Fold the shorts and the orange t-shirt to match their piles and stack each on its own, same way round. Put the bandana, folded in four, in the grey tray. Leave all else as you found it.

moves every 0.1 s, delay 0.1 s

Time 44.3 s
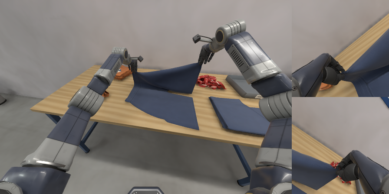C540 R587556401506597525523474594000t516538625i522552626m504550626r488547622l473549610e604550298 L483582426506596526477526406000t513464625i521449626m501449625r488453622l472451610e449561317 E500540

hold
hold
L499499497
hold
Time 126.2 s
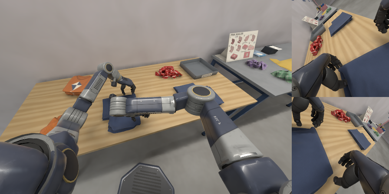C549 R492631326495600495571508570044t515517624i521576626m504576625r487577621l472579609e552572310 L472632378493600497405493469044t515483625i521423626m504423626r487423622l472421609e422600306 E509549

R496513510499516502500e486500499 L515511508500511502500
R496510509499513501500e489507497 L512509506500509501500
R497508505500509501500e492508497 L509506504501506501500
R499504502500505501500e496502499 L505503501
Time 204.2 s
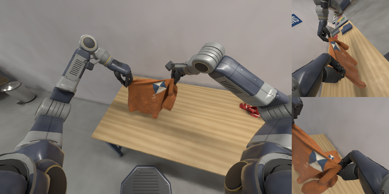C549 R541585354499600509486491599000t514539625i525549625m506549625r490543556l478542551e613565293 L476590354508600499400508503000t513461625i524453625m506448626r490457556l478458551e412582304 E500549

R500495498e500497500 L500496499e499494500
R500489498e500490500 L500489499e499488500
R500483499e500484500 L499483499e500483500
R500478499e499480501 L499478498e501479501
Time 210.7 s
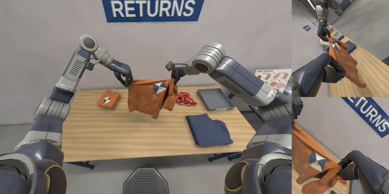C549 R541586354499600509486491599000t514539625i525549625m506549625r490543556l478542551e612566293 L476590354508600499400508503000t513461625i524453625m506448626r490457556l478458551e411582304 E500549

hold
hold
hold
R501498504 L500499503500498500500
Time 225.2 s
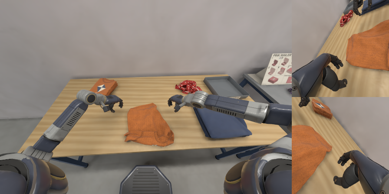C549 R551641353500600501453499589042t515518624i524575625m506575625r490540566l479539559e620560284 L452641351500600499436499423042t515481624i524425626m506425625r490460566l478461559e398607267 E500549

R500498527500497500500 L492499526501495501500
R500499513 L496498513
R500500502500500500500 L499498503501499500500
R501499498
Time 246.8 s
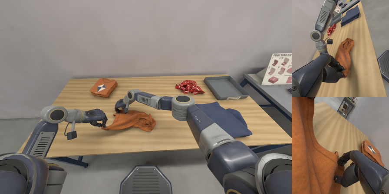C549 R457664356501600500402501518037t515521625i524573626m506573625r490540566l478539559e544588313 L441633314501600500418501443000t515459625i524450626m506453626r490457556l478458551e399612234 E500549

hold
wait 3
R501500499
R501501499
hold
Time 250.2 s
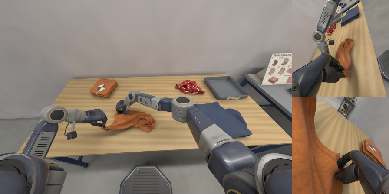C549 R458667356500600500402500518017t515531625i524562626m506563625r490540566l478539559e544590313 L441633314501600500418501443000t515459625i524450626m506453626r490457556l478458551e399612234 E500549

R504501498t500505499i500492499m500495500
R504501498t500505500i500493499m500495500
R504501498i500494499m500495500
R504501498t500505500i499494499m500495500
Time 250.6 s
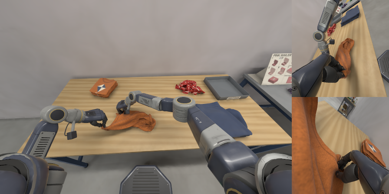C549 R459667356500600500402500518006t515535624i524555626m506557625r490540566l478539559e546590313 L441633314501600500418501443000t515459625i524450626m506453626r490457556l478458551e399612234 E500549

R504501498t500507499i499494499m500495500
R504502498t500507500i499494499m500495500
R504502498t500505499i499498499m500494499
Rt500506498i499496499m499497499
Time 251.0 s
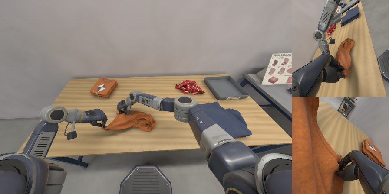C549 R460667355500600500402500518001t515537626i525552626m507553626r490540566l478539559e547590313 L441633314501600500418501443000t515459625i524450626m506453626r490457556l478458551e399612234 E500549

Rt502522492i497489496m499490495r500500499l501500499
Rt504537483i494483492m498484490r500500497l501500497
Rt507546474i492478489m497479487
R502502498r500500497l501500497
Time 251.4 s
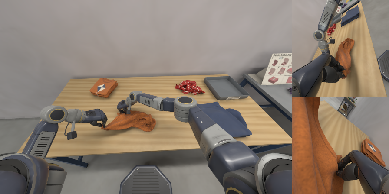C549 R460667355500600500402500518000t515538626i526549625m507551626r490540565l479539558e547590313 L441633314501600500418501443000t515459625i524450626m506453626r490457556l478458551e399612234 E500549

Rr500500497
Rr500500497l500500498
Rr500500497l500500498
Rl500500498
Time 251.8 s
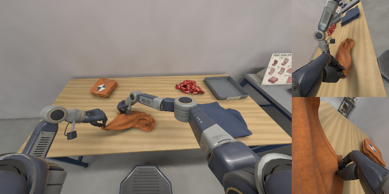C549 R460667355500600500402500518000t514539625i524549625m507551626r490540561l479539555e547590313 L441633314501600500418501443000t515459625i524450626m506453625r490457556l478458551e399612234 E500549

Rr500501497l500501498
R502499499l500501498 L501498499
R502492499 L501496500500499501500
R501484499r500501499l500501499 L501493502
R501475499501501501500 L502490503
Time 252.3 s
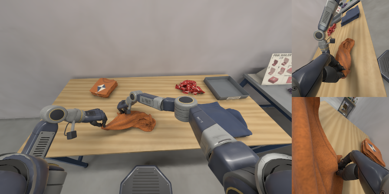C549 R460666355501600500402501518000t514539625i524549625m507551626r490541557l479540552e548589313 L441632314500600500418500443000t515459625i524450626m506453625r490457556l478458551e398612234 E500549

R502470499500503501500r499501499l500501499 L502489504
R505470499500504500500r499501499e511479508 L501488506
R508472499500505500500 L499488508
R512472500500506500500r500501499 L499488510
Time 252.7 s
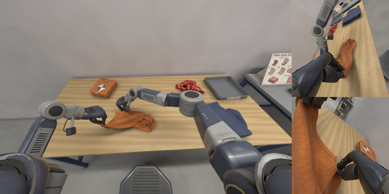C549 R461654355500600500402500521000t514539625i524549625m507551626r490542556l478542551e553582316 L441628316500600500418500443000t515458625i524450626m506453626r490457556l478458551e396610239 E500549

R515473501500506500500 L499488511
R518473502500506500500 L498488512
R521474502500506500500e521481502 L497488513
R523475501500505500500e522480501 L496488515
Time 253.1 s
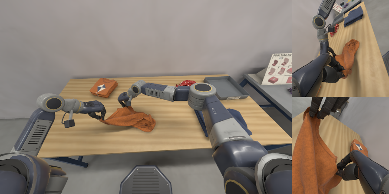C549 R467643356500600501405500530000t514539625i524549625m507551626r490543556l478542551e562574318 L440623321500600500418500443000t515458625i524450626m506453626r490457556l478458551e392606245 E500549

R526477502500505500500e524483499 L496488516
R529477503499506500500e525486497 L495487518
R528480503499505500500e523487496 L495488517
R522485502500504500500 L496491513
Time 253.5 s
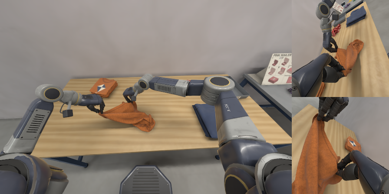C549 R478633357500600500408500538000t514539625i524549625m507551626r490543556l478542551e573566318 L438618329500600500418500443000t515458625i524450626m506453626r490457556l478458551e389601253 E500549

R515491500 L498494508
R507495499500501500500
R502498499 L500499500
hold
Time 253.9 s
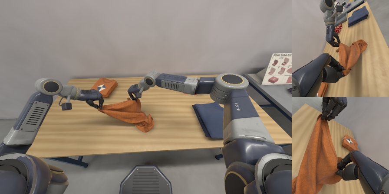C549 R484628358500600500409500542000t514539625i524549625m507551626r490543556l478542551e578563316 L437615333500600500418500443000t515458625i524450626m506453626r490457556l478458551e388598257 E500549

hold
hold
hold
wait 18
R506495498 L505497501
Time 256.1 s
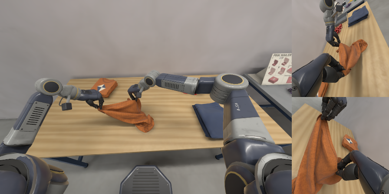C549 R484628358500600500409500542000t514539625i524549625m507551626r490543556l478542551e578563316 L436615333500600500418500443000t515458625i524450626m506453626r490457556l478458551e388598257 E500549

R512490497500501501500 L509493503
R519485497501502501500 L513490506501500500500
R523482496501503501500 L517488508501500499500
R524481496500503502500e522490490 L518487509501500498500e500497511
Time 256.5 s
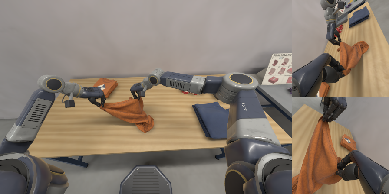C549 R490624358499600501410499544000t514539625i524549625m507551626r490543556l478542551e583561315 L440613336500600501418500443000t515458625i524450626m506453626r490457556l478458551e388597260 E500549

R524480496500502502500e522490489 L517486509e500490517
R524480496501502501500e522490488 L517486509501500499500
R524481496501503501500e520491488 L517487509501500499500
R524481497500503501500 L517487509501500499500
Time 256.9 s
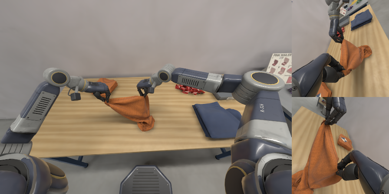C549 R500615356497600502412496547000t514539625i524549625m507551626r490543556l478542551e593556310 L448607340502600502418503443000t515458625i524450626m506453626r490457556l478458551e388593268 E500549

R524480497500502501500 L517487509502500499500
R524480496500502501500 L517487508502500498500
R524480496501503502500 L516487508
R524481496e518493484 L516486509501500499500
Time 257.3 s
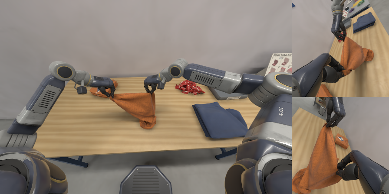C549 R510607356495600503414494551000t514539625i524549625m507551626r490543556l478542551e602553303 L455602345504600504418506443000t515458625i524450626m506453625r490457556l478458551e390590275 E500549

R524481496500502501500 L517487509501500499500
R524480496500503501500 L517487509501500498500
R524481496501503501500 L516487509
R524481496501502501500 L516487509501499499500
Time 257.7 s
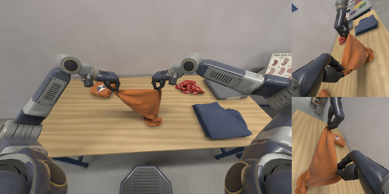C549 R520599354493600505416492554000t514539625i524549625m507551625r490543556l478542551e610551296 L462596349506600504418508443000t515458625i524450626m506453626r490457556l478458551e392586282 E500549

R523481496500502501500e513497484 L516487508502499499500
R519484497500502501500e509494487 L513489506502500499500
R514489497500502501500 L509493504
R507494498 L504496502500500499500
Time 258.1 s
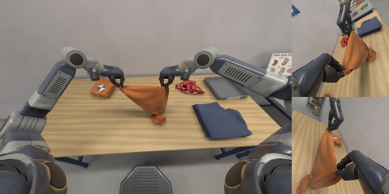C549 R529592353491599506418490557000t514539625i524549625m507551625r490543556l478542551e616549289 L468591353507600506419510443000t515458625i524450626m506453625r490457556l478458551e395582289 E500549

R501497499500500500500
hold
R500500499
hold
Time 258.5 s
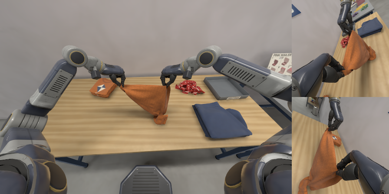C549 R530591353491599506419490557000t514539625i524549625m507551625r490543556l478542551e617548287 L469591353508599506419510443000t515458625i524450626m506453626r490457556l478458551e396582290 E500549

R501499498
R500495499e499497501 L500496499e499493500
R500490499e499492501 L500490499e499487500
R500485499e499486501 L499484499e500483500
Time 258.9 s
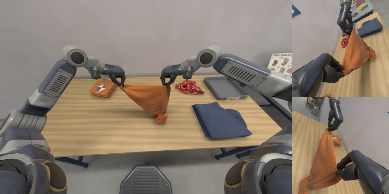C549 R530590353491599506419490557000t514539625i524549625m507551625r490543556l478542551e617549287 L469590354508599506419510443000t515458625i524450626m506453626r490457556l478458551e396582290 E500549

R500480498e500482501 L500480498e501481501
R500475498e499479501 L500476498e501478502
R500474498e499479501 L500475498e501477503
R500478499e499481501 L500478499e501480502
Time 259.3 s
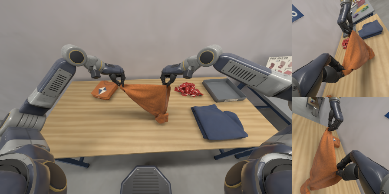C549 R530589353491599506419490557000t514539625i524549625m507551625r490543556l478542551e617549287 L469589353508599506419510443000t515458625i524450626m506453626r490457556l478458551e396582290 E500549

R500480499e499483501 L500480499e501481501
R500481499e500483501 L499482499e501482501
R500482499e500483501 L499482499e501482500
R501479499e499481501 L500479499e501479501
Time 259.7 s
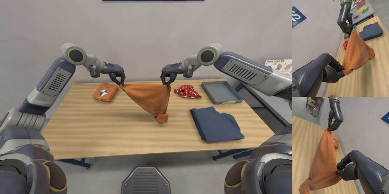C549 R530589353491599506419490557000t514539625i524549625m507551625r490543556l478542551e617549287 L469589353508599506419510443000t515458625i524450626m506453625r490457556l478458551e396581290 E500549

R501478499e499481501 L500478498e501479501
R500480499e499481501 L500480498e501481501
R500482498e499482501 L500482499e501482501
R500482498e500483501 L499483499e501482501
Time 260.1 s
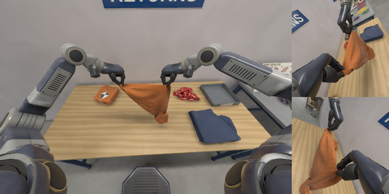C549 R530589353491599506419490557000t514539625i524549625m507551625r490543556l478542551e617549287 L469589353508599506419510443000t515458625i524450626m506453625r490457556l478458551e396581290 E500549

R500481499e500483501 L499481499e501481501
R500480499e499482502 L500480499e501480501
R500479499e499481501 L500479498e501479501
R500479498e499481501 L500480498e501480501
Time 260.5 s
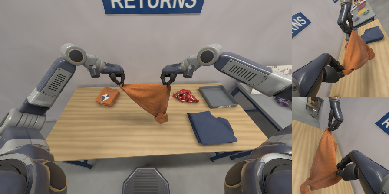C549 R530589353491599506419490557000t514539625i524549625m507551625r490543556l478542551e617549287 L469589353508599506419510443000t515458625i524450626m506453625r490457556l478458551e396581290 E500549

R500480498e500482501 L500481498e501481501
R501480498e500482501 L500480499e501481501
R501482499e500482501 L500481499e501481501
R500486499e500483501 L500485499e501483499
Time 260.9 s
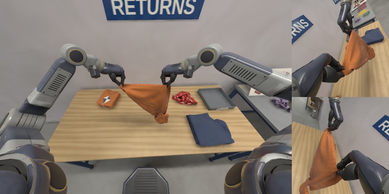C549 R530589353491599506419490557000t514539625i524549625m507551625r490543556l478542551e617549287 L469589353508599506419510443000t515458625i524450626m506453625r490457556l478458551e396581290 E500549

R500491499e499489502 L499492498
hold
R500499498
L500498499
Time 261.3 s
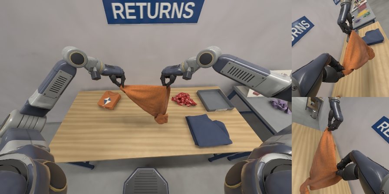C549 R530591353491599506419490557000t514539625i524549625m507551625r490543556l478542551e617548287 L469591353508599506419510443000t515458625i524450626m506453626r490457556l478458551e395582289 E500549

hold
hold
hold
E500495
E500480
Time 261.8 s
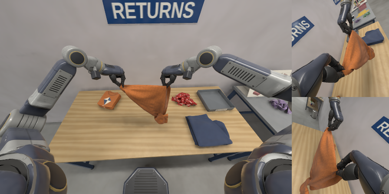C549 R530591353491599506419490557000t514539625i524549625m507551625r490543556l478542551e617548287 L469591353508599506419510443000t515458625i524450626m506453626r490457556l478458551e395581289 E500549

E500465
E500464
hold
hold
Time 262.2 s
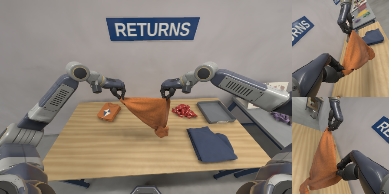C542 R531593352491599506419490557000t514539625i524549625m507551625r490543556l478542551e617551285 L469593352508599506419510443000t515458625i524450626m506453626r490457556l478458551e396584288 E500541

hold
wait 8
R500500499
R498506498
R497514498501499501500
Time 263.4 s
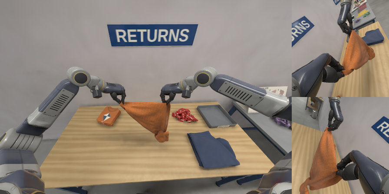C540 R531594352491599506419490557000t514539625i524549625m507551625r490543556l478542551e617551285 L469593352508599506419510443000t515458625i524450626m506453626r490457556l478458551e396584288 E500540

R494522498502498502500
R492528498502498502500
R489530499502497502500e496519507
R488530499502497502500e497517506
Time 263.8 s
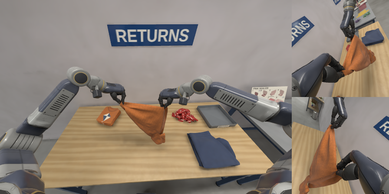C540 R528603351489599507418487556000t514539625i524549625m507551625r490543556l478542551e617557286 L469593352508599506419510443000t515458625i524450626m506453625r490457556l478458551e396584288 E500540

R487529498501498503500e496519506 Le501500500
R487528498502498503500e495520506
R486528498502498502500e494519507
R485526498502498502500
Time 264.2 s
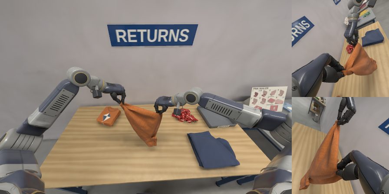C540 R522616351485598509416483552000t514539625i524549625m507551626r490543556l478542551e615565289 L469594352508599506419510443000t515458625i524450626m506453625r490457556l478458551e396584288 E500540

R484525498502497503500
R484525498502497503500
R483525499502498503500
R481524499502498504500e488520507
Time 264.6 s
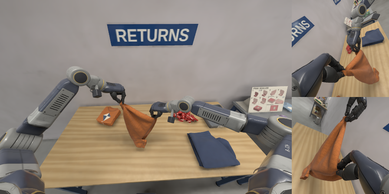C540 R515627351481598511415478548000t514539625i524549625m507551626r490543556l478542551e612574291 L469593352508599506419510443000t515458625i524450626m506453626r490457556l478458551e396584288 E500540

R479523498503497504500
R478522498503497504500
R477521498502497504500
R477520498502497504500
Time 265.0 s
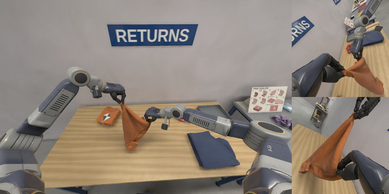C540 R506638351475596513415472544000t514539625i524549625m507551626r490543556l478542551e607584294 L469593352508599506419510443000t515458625i524450626m506453625r490457556l478458551e396584288 E500540

R481516498502498504500
R486511499502499503500
R493505499e494504503
hold
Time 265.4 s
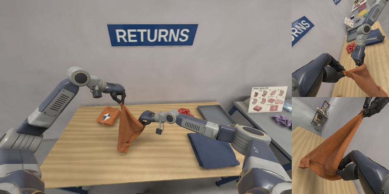C540 R497645351469594514415466540000t514539625i524549625m507551625r490543556l478542551e601592295 L469593352508599506419510443000t515458625i524450626m506453625r490457556l478458551e396584288 E500540

hold
hold
R501498498
R502497498t505535482i495486493m498487491r500500501l500500501
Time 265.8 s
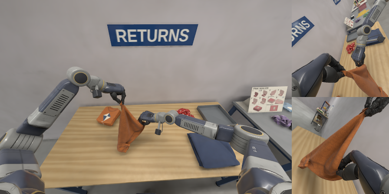C540 R497646351469594515415466540000t514539625i524549625m507551625r490543556l478542551e601592296 L469593352508599506419510443000t515458625i524450626m506453625r490457556l478458551e396584288 E500540

R503497499t502507495i500507500m500508498r500499504l500499503
R505496499t501478500i500528501m499524500r500498508l501498507
R506496498t500469500i500529500m500529500r500499505l501499504
R505496498t500470501i499524499m499524501
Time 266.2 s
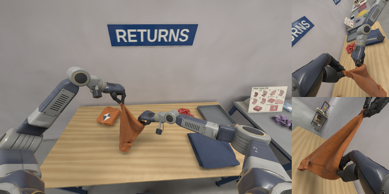C540 R498645351469594515415466540007t515538623i525559626m507561624r490541560l478540554e602591295 L469593352508599506419510443000t515458625i524450626m506453625r490457556l478458551e396584288 E500540

R505496499t500487499m500511500r500500502l500500502
R505496499
R505496498i500501500r500500502
R505496498m500499500r500500502l500500501
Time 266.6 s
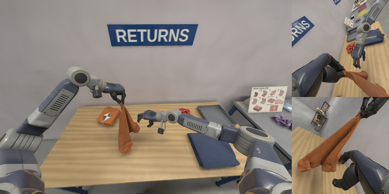C540 R500643351469594515415466540058t515510624i524583625m507584625r490541564l478540558e603591293 L469593352508599506419510443000t515458625i524450626m506453625r490457556l478458551e396584288 E500540

R505496499t500501500
R505496499r500499501
R505496499l501499501
R505496499
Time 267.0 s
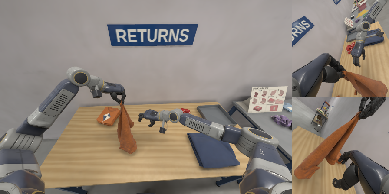C540 R502642351469594515415466540058t515511624i524583625m507583625r490541566l478540559e605591292 L469593352508599506419510443000t515458625i524450626m506453625r490457556l478458551e396584288 E500540

R504497499
R503498498
R502498498
hold
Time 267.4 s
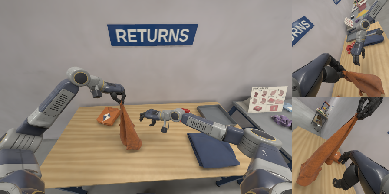C540 R504641351469594515415466540057t515511624i524583625m507583625r490540566l479539560e606591291 L469593352508599506419510443000t515458625i524450626m506453625r490457556l478458551e396584288 E500540

hold
hold
hold
hold
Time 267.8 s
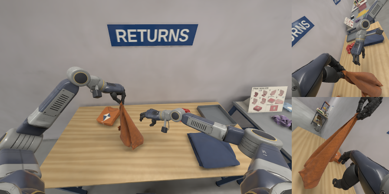C540 R504641351469594515415466540057t515511624i524583625m507583625r490540566l479539560e606591291 L469593352508599506419510443000t515458625i524450626m506453625r490457556l478458551e396584288 E500540

R500500498
hold
hold
hold
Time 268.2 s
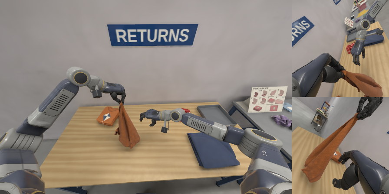C540 R504641351469594515415466540057t515511624i524583625m507583625r490540566l479539560e606591291 L469593352508599506419510443000t515458625i524450626m506453625r490457556l478458551e396584288 E500540

hold
hold
hold
hold
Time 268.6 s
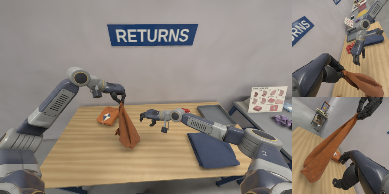C540 R504641351469594515415466540057t515511624i524583625m507583625r490540566l479539560e606591291 L469593352508599506419510443000t515458625i524450626m506453625r490457556l478458551e396584288 E500540

hold
hold
hold
hold
